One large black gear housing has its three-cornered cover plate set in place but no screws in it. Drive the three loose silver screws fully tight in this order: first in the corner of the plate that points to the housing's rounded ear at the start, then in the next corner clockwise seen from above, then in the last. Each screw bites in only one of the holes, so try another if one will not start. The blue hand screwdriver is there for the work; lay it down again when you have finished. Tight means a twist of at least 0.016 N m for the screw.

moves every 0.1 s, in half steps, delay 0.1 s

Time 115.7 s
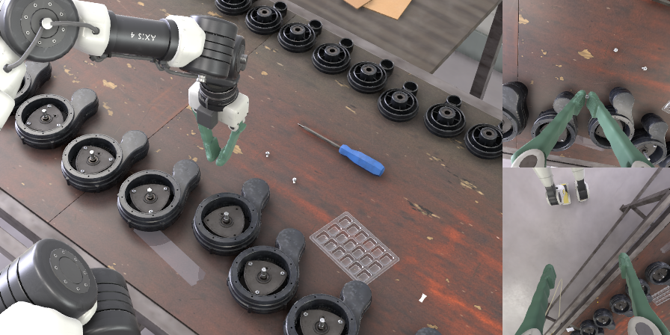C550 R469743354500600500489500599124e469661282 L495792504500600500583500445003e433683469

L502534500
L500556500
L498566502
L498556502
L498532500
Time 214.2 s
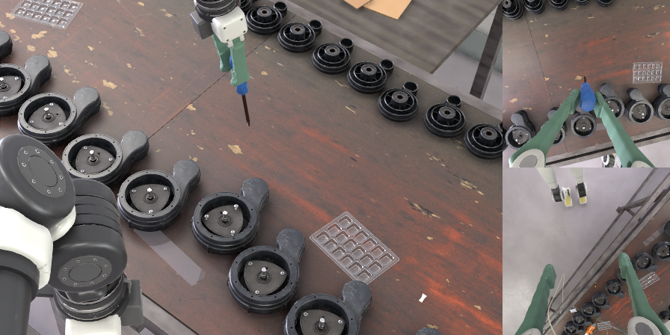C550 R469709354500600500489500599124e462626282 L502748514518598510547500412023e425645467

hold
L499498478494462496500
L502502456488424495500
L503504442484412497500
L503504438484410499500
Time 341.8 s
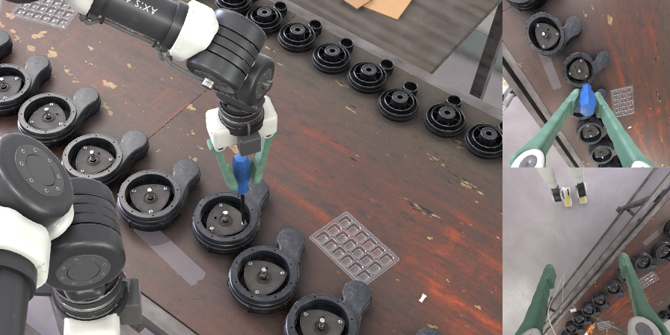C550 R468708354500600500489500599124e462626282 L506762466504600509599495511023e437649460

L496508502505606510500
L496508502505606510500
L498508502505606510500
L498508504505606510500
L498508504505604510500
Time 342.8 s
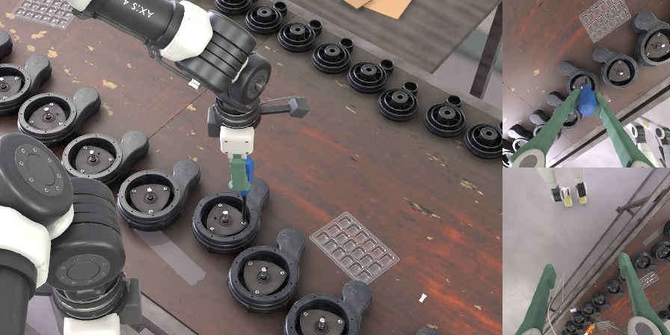C550 R468708354500600500489500599124e462626282 L505762468504599509486510401023e438641454

L500508504503592510500e502506502
L502508504503592510500e502506502
L502508504504594508500e502506502
L502508504504594508500e502506502
L502508504504594508500e502506502
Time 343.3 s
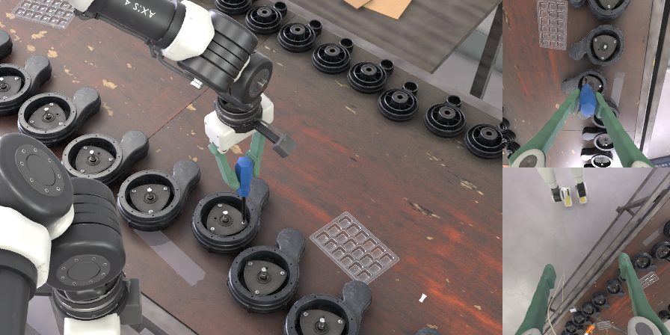C550 R468708354500600500489500599124e462626282 L505762468504599509415508449023e438642454

L504508502502592508500e504506502
L504508502502592508500e504506502
L502502502502566506500e498504504
L500494502
L500490500500478498500e489510519
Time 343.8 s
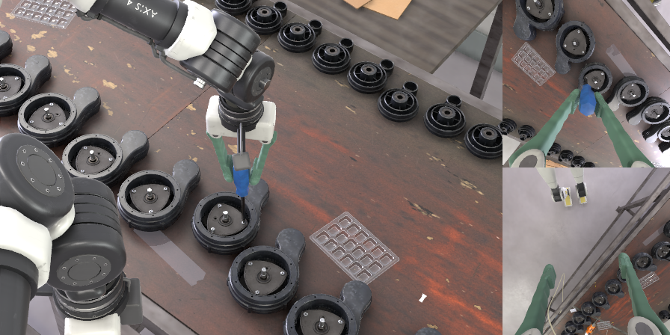C550 R469708354500600500489500599124e462626282 L506761469504600509402502518023e438642455

L498492500498434494500e489518525
L496500500498408492500e489522525
L496502498498400492500
L498500498496400492500
L498500498495400490500
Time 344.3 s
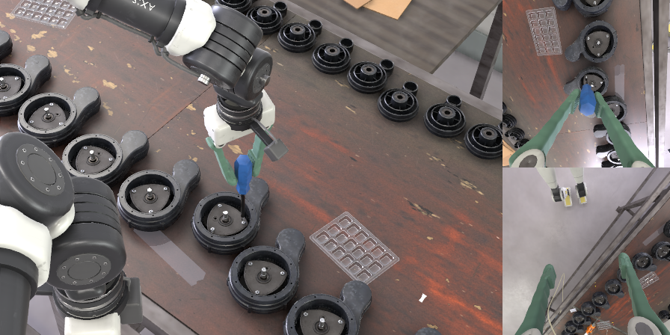C550 R468708354500600500489500599124e462626282 L505760468504599509414508449023e436647460

L498500496497400490500
L498500496497402490500e495522516
L498500496496402492500
L500500498496400492500
L502500498498400492500
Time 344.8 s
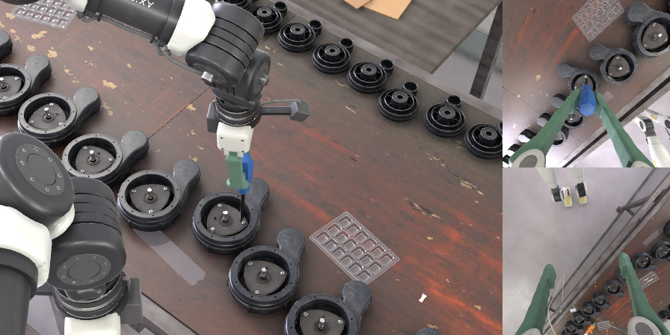C550 R468708354500600500489500599124e462626282 L505760468503600509493509401023e435652464

L500502496498406492500e497522512
L500500496498414492500
L500500498498418492500
L504498498498412492500
L504500498497404490500
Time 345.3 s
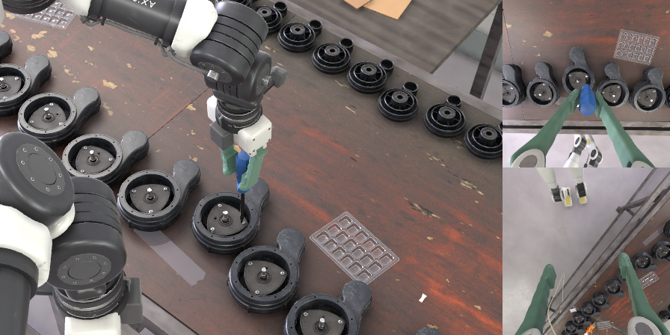C550 R468708355500600500489500599124e462626282 L505761467503599509571504430023e434657466

L504500498497402490500
L502500500498402492500
L502500500498402492500
L504500500497402490500
L504500500497400490500
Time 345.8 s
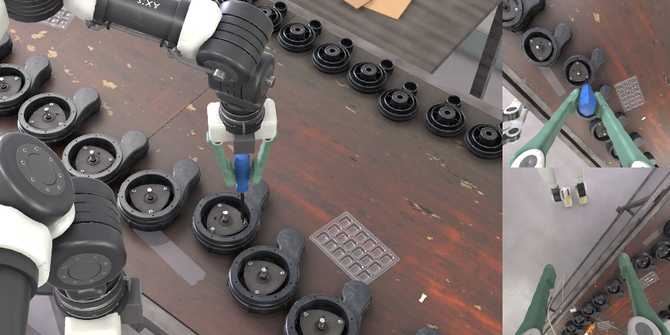C550 R468708354500600500489500599124e462626282 L506761467503599510598495517023e435660467

L504500500495400490500e500518506
L502498502497402490500
L500500504497402490500
L502500502498408492500e502516504
L502500502498442496500
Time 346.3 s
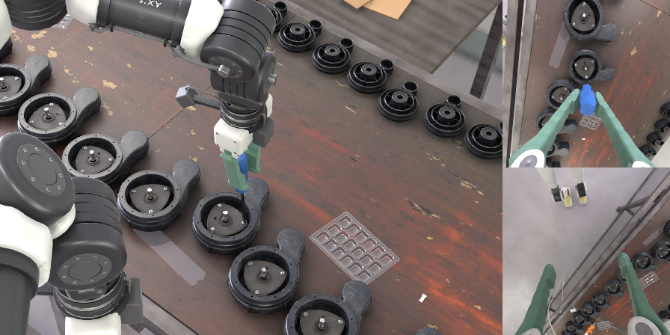C550 R468708354500600500489500599124e462626282 L507761467503599510544490589023e435664468

hold
hold
hold
L498500502500500498500
L498502504
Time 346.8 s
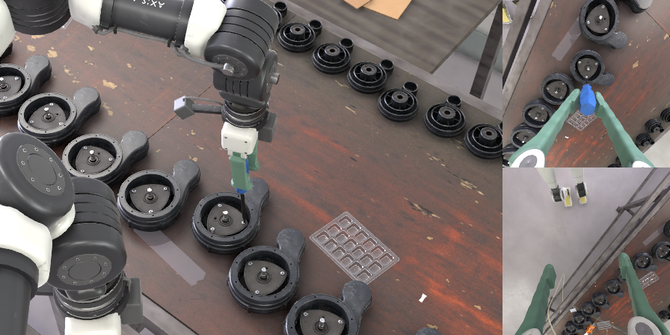C550 R468708354500600500489500599124e462626282 L507761467503599510528490595023e436666468

L498502504500500500500e498492500
L498502504e502484494
L498504500e500486496
L498508500e500494498
L500508500
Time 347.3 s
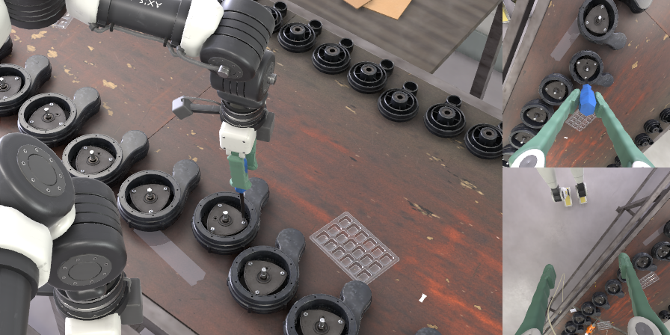C550 R468708354500600500489500599124e462626282 L506761468503599510528489596023e435664468

hold
hold
hold
L500502500
L498498500
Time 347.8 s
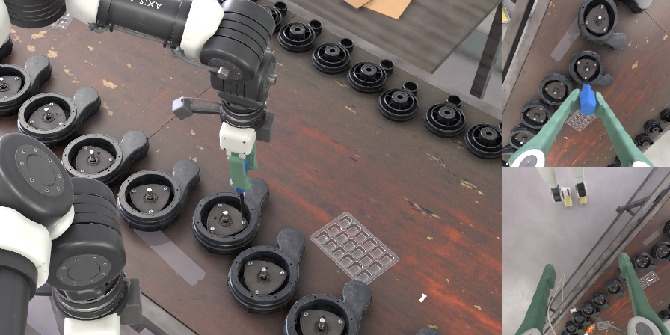C550 R468708354500600500489500599124e462626282 L507761468503599510528489596023e436663468

Le500494498
hold
hold
L500498500
hold
hold
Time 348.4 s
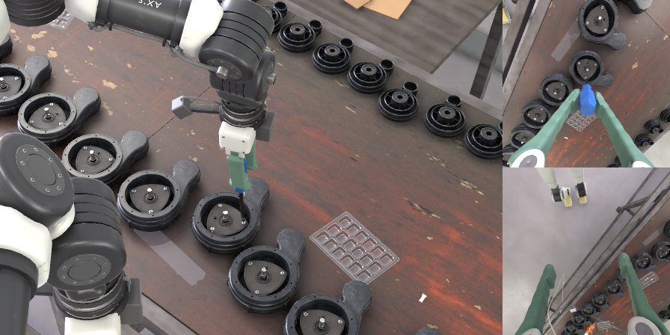C550 R468708354500600500489500599124e462626282 L506761468503599510528490596023e435662468

Le502486494
L502498498
L502498496
L498506498
L498508500
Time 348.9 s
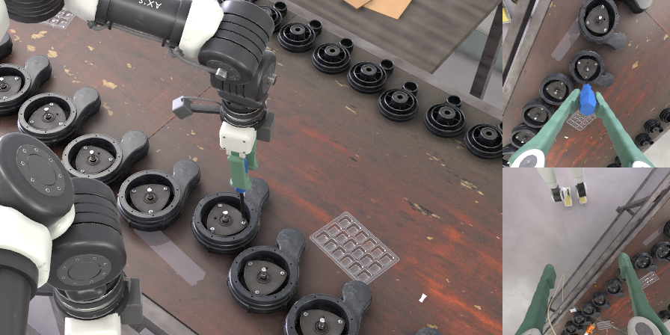C550 R468708354500600500489500599124e462626282 L506761468503599510528490596023e436661467

L500506502
hold
hold
hold
L500506502500510500500
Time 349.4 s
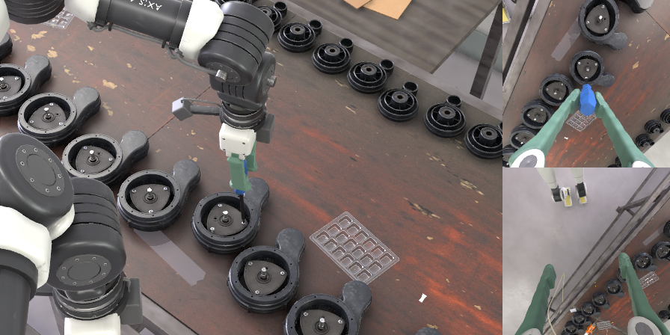C550 R468708354500600500489500599124e462626282 L506762468503599510528490596023e436661467

L500508502500524502500
L500510500502556506500
L500510500502586508500
L500510500503598510500
L500510502503600510500
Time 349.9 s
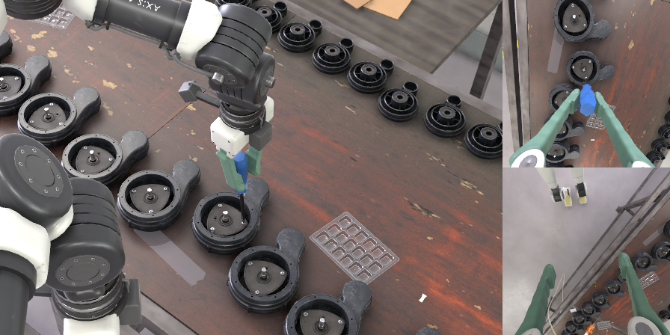C550 R468708354500600500489500599124e462626282 L506762467503599510577491564023e436657465

L500510502503602510500
L500510502503602510500
L500510502505602510500
L500510502505602510500
L500510502503602510500
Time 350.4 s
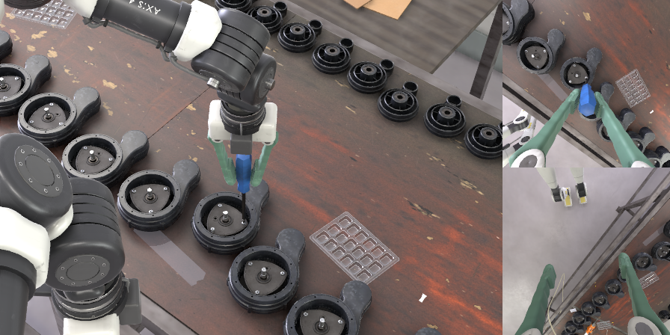C550 R468708354500600500489500599124e462626282 L506762467503599510596500474023e437651461

L500510502503602510500
L500508502503602510500e503484488
L500508502503604510500e505488488
L500508502503606510500
L498508502505608510500
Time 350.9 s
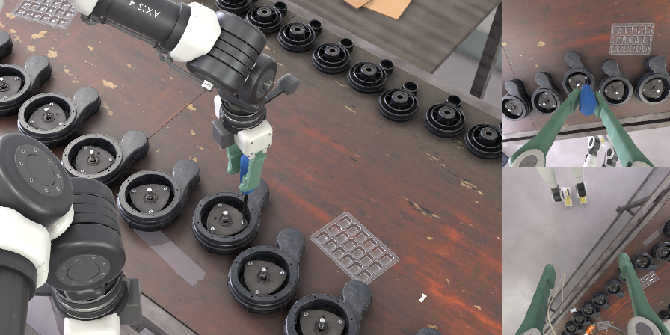C550 R468708354500600500489500599124e462626282 L506762468503599510541508409023e438647458

L498508502505604510500
L500508502503598510500e507494490
L500508504503594510500e506504498
L500508504505592510500e502504500
L498508502505590510500e502506502
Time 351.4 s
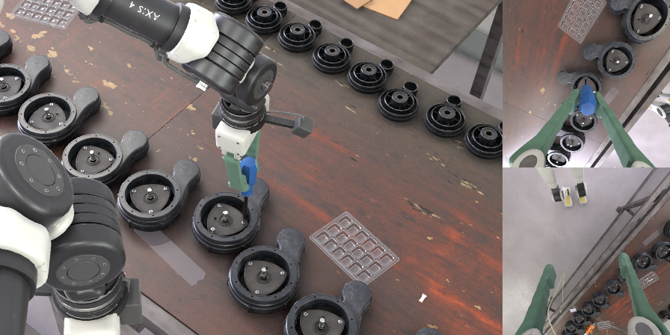C550 R468708354500600500489500599124e462626282 L506762468503599510450510414023e439643454

L500508500502576508500e500508506
L500508504502560506500e497512512
L500508504502552506500e497520516
L500508504502546504500e497520516
L500510504502530502500e499512510
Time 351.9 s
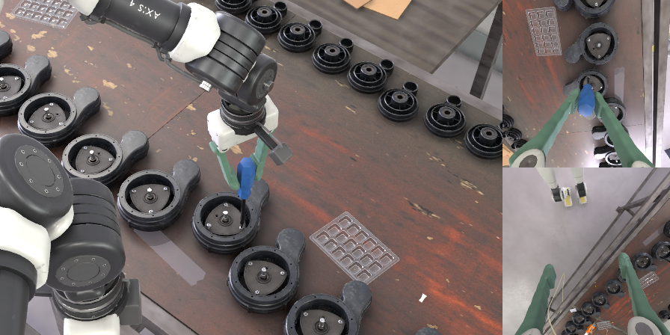C550 R468708354500600500489500599124e462626282 L506762467503600509409506459023e439645456

hold
hold
hold
L500504502
L498498500e494502506
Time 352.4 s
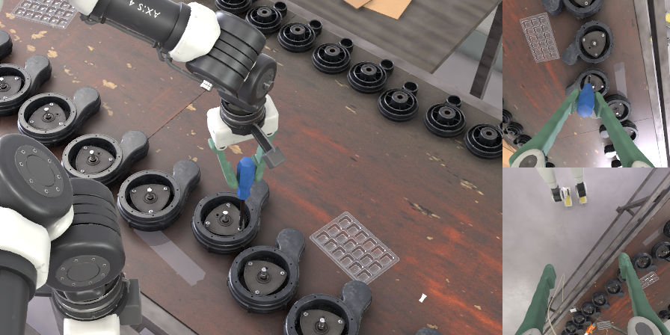C550 R468708354500600500489500599124e462626282 L506762468503599510406506467023e438646457

L498488500e492502508
L498478500500494500500e490500509
L488482505496456496500e483504519
L476494509494416492500e474516533
L473500511492400492500e468522540
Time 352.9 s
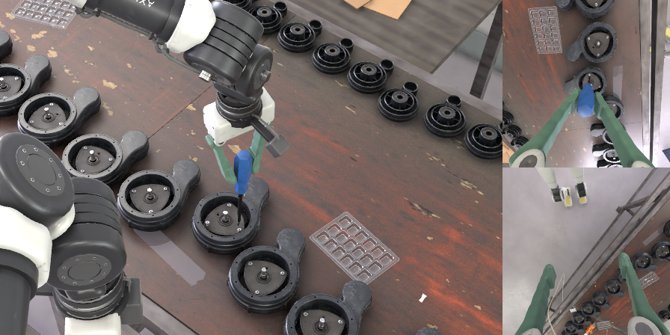C550 R468708354500600500489500599124e462626282 L503758469503600508422508438023e434648463

L471502512490396495500e468524538
L474502507492402494500
L478502503494410496500
L480500501494414496500
L478500499492408498500
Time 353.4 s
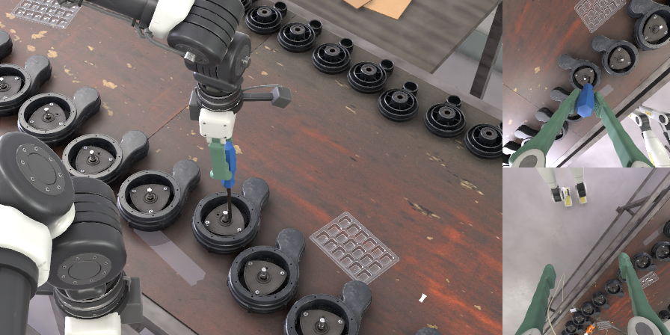C550 R468708354500600500489500599124e462626282 L497759470503600504493504400023e427652470

L478500499492402498500
L480502499492402498500
L482502499492404500500
L486500497490406501500
L488500497492404502500
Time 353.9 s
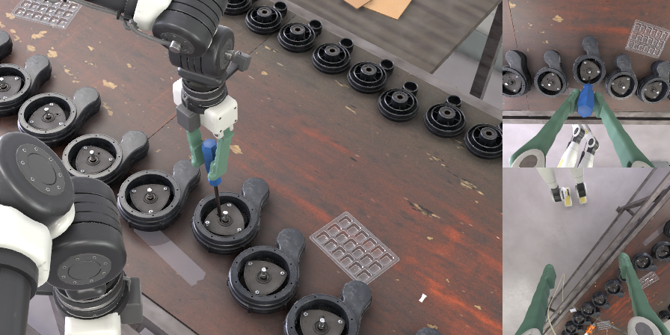C550 R468708354500600500489500599124e462626282 L491759470503600498581496441023e419658477

L488500499492404504500
L490500499492402504500e487524515
L492500500490400505500
L494500502490400507500
L496498502492408506500
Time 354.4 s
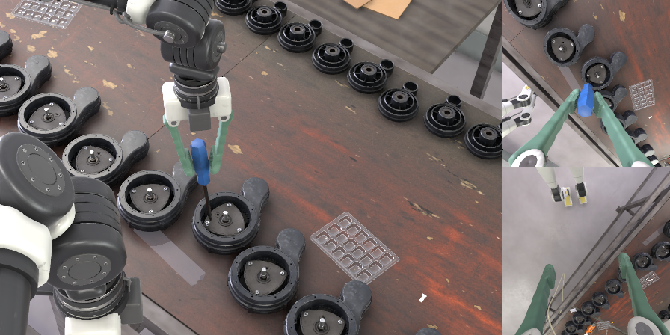C550 R468708354500600500489500599124e462626282 L489759470503600493597498522023e417662480

L496498500496442504500
L498500500
L500500500
L500500500500500500500
hold
hold
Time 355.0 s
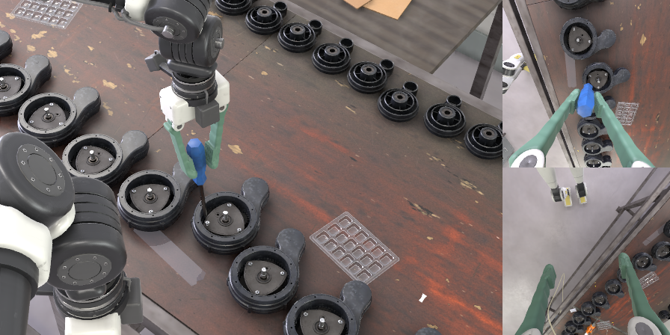C550 R468708354500600500489500599124e462626282 L488759470504600492584501555023e415663480

L502500498
L504502498
L504504498e504490496
L502504498e506488494
L502506498e500492498
L500508500e498496500
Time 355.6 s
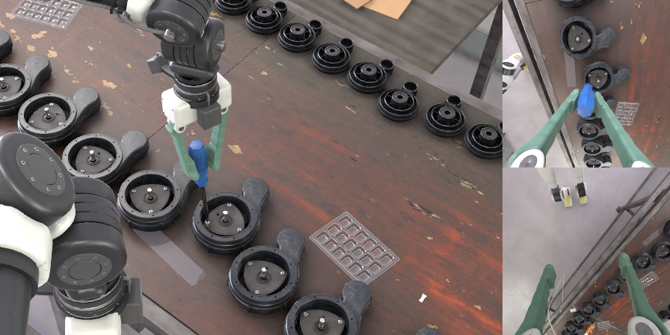C550 R468708354500600500489500599124e462626282 L489760470503600492584501555023e416662480

hold
hold
hold
L500504500
L500506500
L502506506
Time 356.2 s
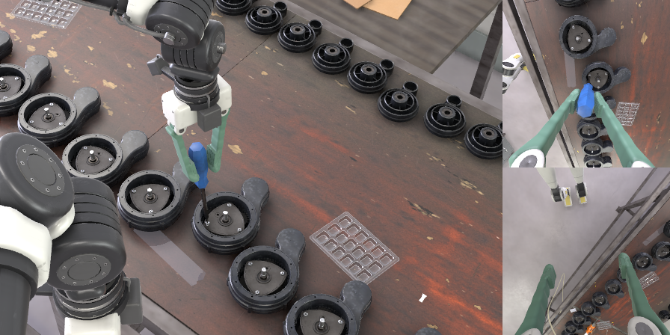C550 R468708354500600500489500599124e462626282 L489761469504600492584501555023e417661479

L507506512
L509508516
L507508516
L502508508502510498500
L500508502502524496500
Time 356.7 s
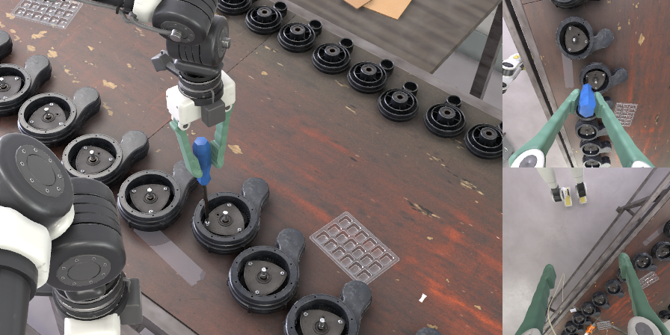C550 R468708354500600500489500599124e462626282 L491761472503600492584502554023e418661479

L498508500502554494500
L498508500504582492500
L498508500504594492500
L496508500504596492500
L496508500504566494500
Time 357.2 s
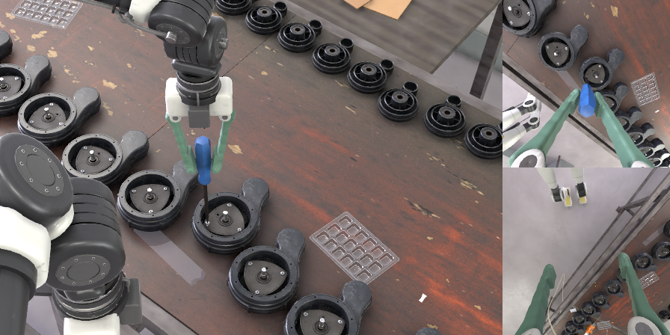C550 R468708354500600500489500599124e462626282 L490761472503600492600496492023e418658478

hold
hold
L498508502500542496500e500506502
L498508504502584494500
L496508504504598492500
